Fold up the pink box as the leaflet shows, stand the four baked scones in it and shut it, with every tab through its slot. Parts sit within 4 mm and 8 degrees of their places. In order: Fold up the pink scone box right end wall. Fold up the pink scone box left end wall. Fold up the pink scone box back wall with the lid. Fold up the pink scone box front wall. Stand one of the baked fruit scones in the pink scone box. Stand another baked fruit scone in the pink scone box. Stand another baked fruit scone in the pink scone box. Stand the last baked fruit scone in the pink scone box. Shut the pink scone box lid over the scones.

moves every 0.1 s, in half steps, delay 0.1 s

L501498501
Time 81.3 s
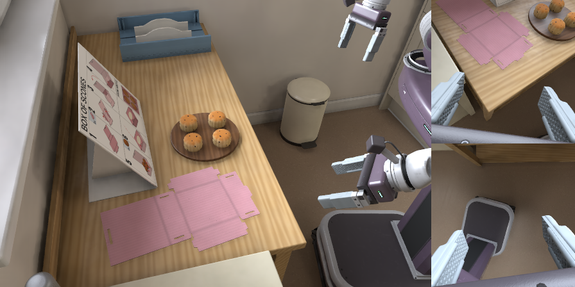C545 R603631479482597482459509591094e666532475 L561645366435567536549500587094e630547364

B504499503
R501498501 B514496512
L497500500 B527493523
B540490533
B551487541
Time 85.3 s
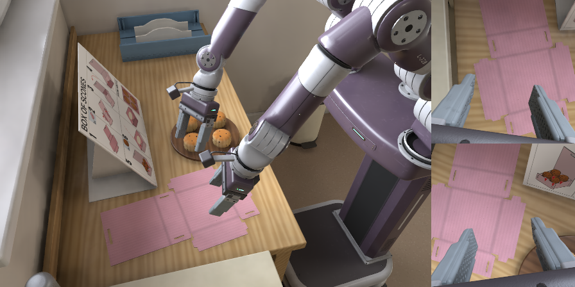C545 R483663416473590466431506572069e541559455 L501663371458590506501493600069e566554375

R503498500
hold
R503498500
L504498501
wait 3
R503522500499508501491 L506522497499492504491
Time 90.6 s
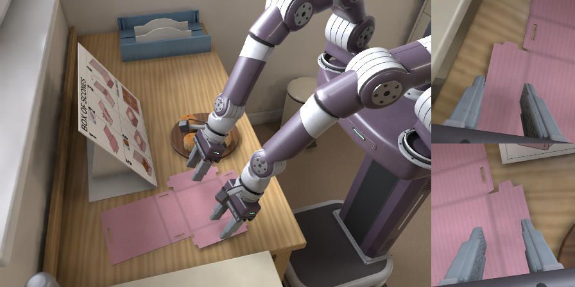C545 R485689413457589481467504594046e543582445 L504693369456588484457495590046e574588383

R511484477504496499500
R513490476503496497488 L501498499
R511496480503498497500
R508500486501500499482
R501504499503500500500
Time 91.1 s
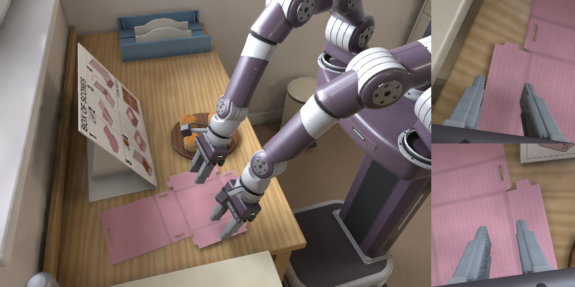C545 R487687407459590483464501593019e543577440 L504693369456588485457494590046e574588382

R497506511
R499506513
hold
hold
R503498500500500500484
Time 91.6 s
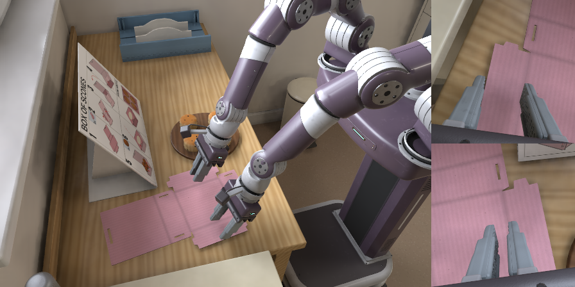C545 R487688408459590484464500593016e542578440 L504692369456588485457494590046e574588382

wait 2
R501498501
hold
R501500501
R501502501
hold
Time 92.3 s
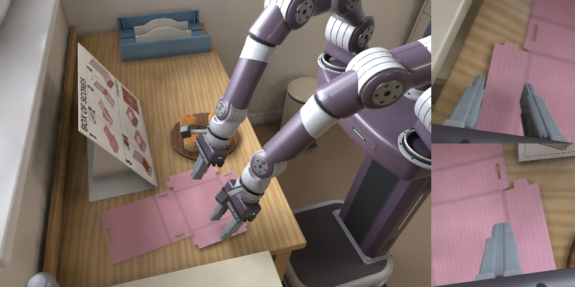C545 R487688408459590484464500593000e542578440 L504692369455588485457494590046e574588382

hold
hold
R492502525496504501527 L507504496500498500500
R480506548493506501540 L511510491503494500500
R479510552490506501540 L510512493503494500500
R483514542492506500515 L506512497501496501500
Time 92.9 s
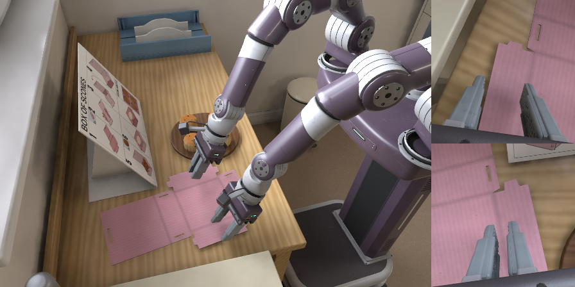C545 R484689413459589483466503594031e542580444 L505694368456588485456493589046e574588382

R489522525496504501500 L501512499
R497528508 L503510500
R501518501 L503506500
R503504500
hold
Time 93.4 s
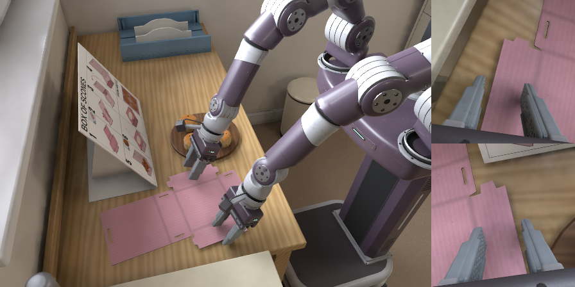C545 R482695419458588480468506595046e542587449 L505697367456588484454493588046e574592382

hold
hold
hold
R504500493 L497498508
R507502487500502500500 L493498516
R504500490 L494492514499502499500
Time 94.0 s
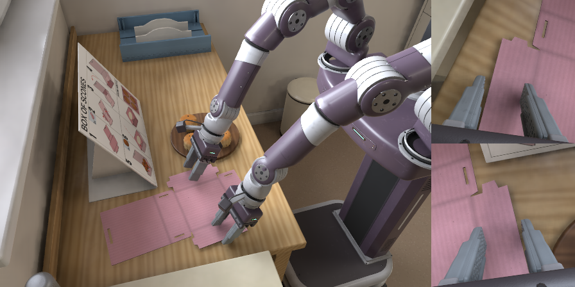C545 R482695418458588480469506595046e542587449 L505697368456588484454493589046e574592382

R501496496500500500500 L500486508
R504486496500498500500 L501480507497502500500
R507478493501496501500 L500478508497504500500
R508474491501496501500 L500484506
R508474489503494500500
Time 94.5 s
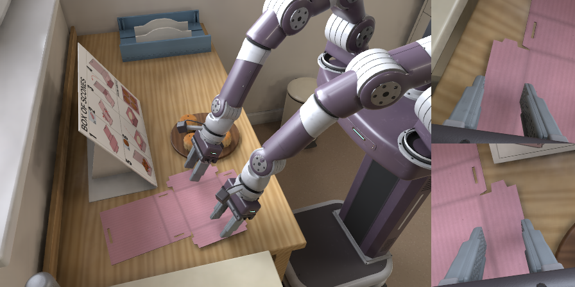C545 R483693416457588481467505594046e543585447 L504693371456588484456495590046e574589384

R510478484504494501500 L501498499
R510482482506494500500
R513486479504496499500
R514490477503496497488 L501498499
R513494479
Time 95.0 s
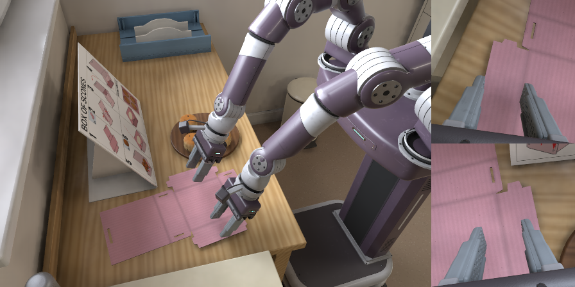C545 R485688411459589482463502593046e543579443 L504693370456588484456495590046e574588384

R508496483501498499472
R501502499501500499500
R497506514503500500500
R497504514
hold
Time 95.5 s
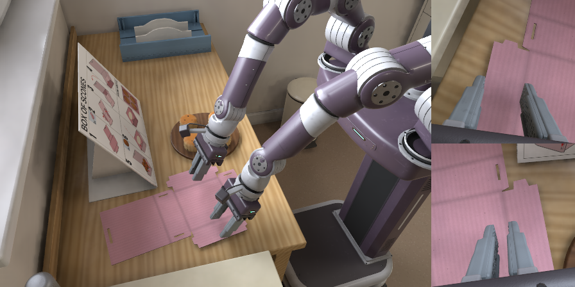C545 R486688410460590483462500592016e541578441 L504693370456588484456495590046e574588383

hold
R501498499500500500484
hold
R501498501
hold
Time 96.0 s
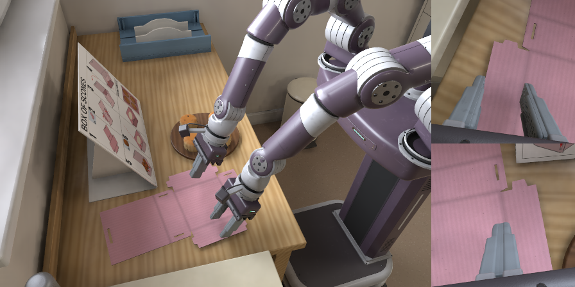C545 R486688410460590483462500592000e541578441 L504693370456588484456495590046e574588383

hold
R501500501
R501502501
hold
hold
hold
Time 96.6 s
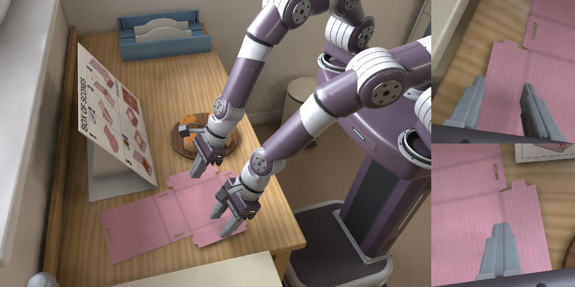C545 R486689410460590483462500592000e541578441 L504693370456588484456495590046e574588383

R494504520497504500523 L504502493501496501500
R487510538492510500540 L506508486503494500500
R485514547490510501537 L506510489503496500500
R487514544490510501500 L503508494
R492516528 L504510499
R497520511 L503510500
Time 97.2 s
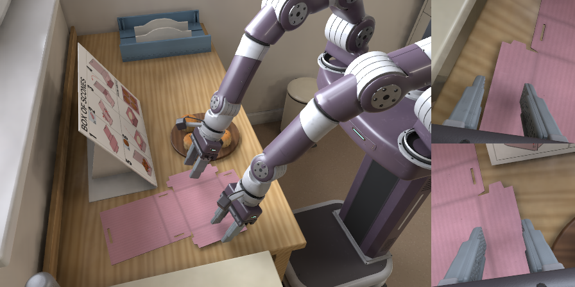C545 R483692418458589480468506595046e542583449 L504695368456589484454493588046e573590382

R500522503 L500510500
R503522500 L500508500
R504512496 L500504506
R506502491 L499500510
R506496491 L497498511
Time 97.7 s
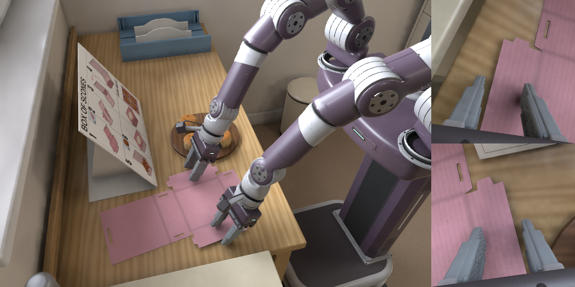C545 R482697419458589480469507595046e542589449 L504698368456589484454493588046e573592382

R506496491 L499496510
R504492496 L499490507
R504486496500498500500 L500482506499502501500
R506480494501496501500 L500478508499504501500
R507480493 L500480508499504499500
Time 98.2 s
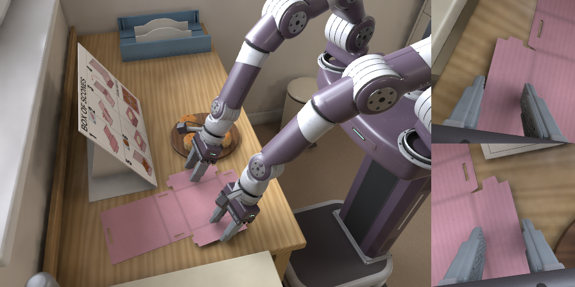C545 R483696418458589481469506595047e542587448 L504696370456588483454494589046e573591383

R506488494500498500500 L499486507
hold
hold
hold
R507488493500496500500
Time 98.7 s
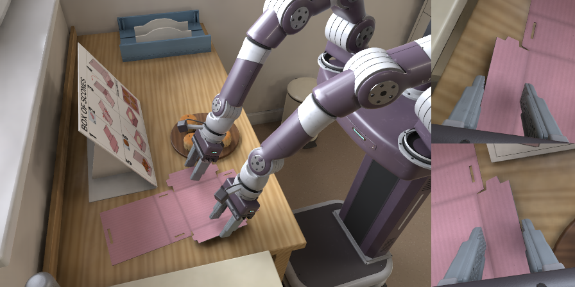C545 R483693417457588481467505594047e543585448 L504693371457589483455495589046e573589384

R510478487501494501500
R510476482501494501500 L503496503
R513478479501494499500
R514484474503494497500 L501498501
R515488473503494497487
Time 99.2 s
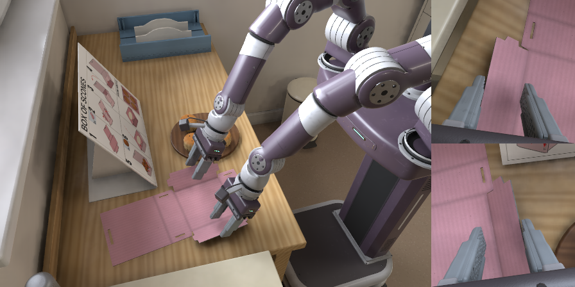C545 R485689414458589481463503593047e543580446 L504693371457589483456495589046e573588384

R513494476503496497500
R510500482501498496482
R504504496501500499500 L501498501
R497506511
R497502511501500501500
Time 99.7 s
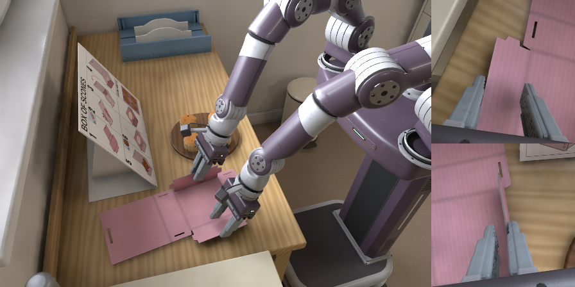C545 R487688409460590482461501592016e542577441 L504693371457589484456495589046e573588384

R500500506 L501498501
hold
R501498501500500500484
hold
hold
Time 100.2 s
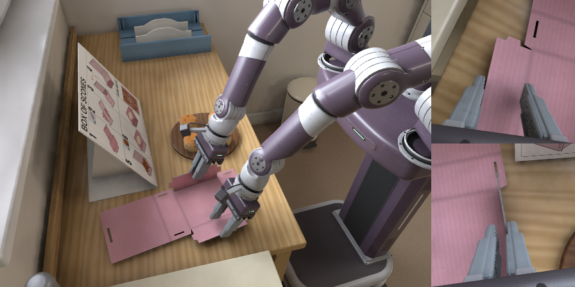C545 R486689411460590483461500592001e541578441 L504693371457589484456495589046e573588384

hold
hold
R503500500
hold
hold
hold
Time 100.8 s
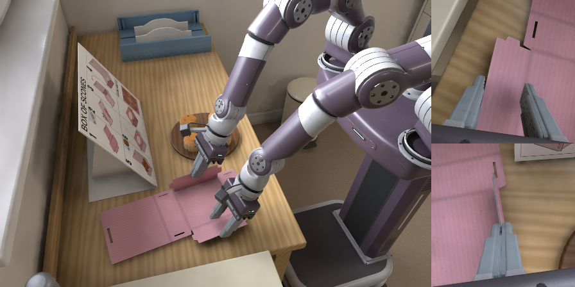C545 R486689411460590483461500592001e542578442 L504693371457589484456495590046e573588384

L500496506
L499490510
R503500500 L499482513499502501500
L497478517497504500500
L494478520496506499500
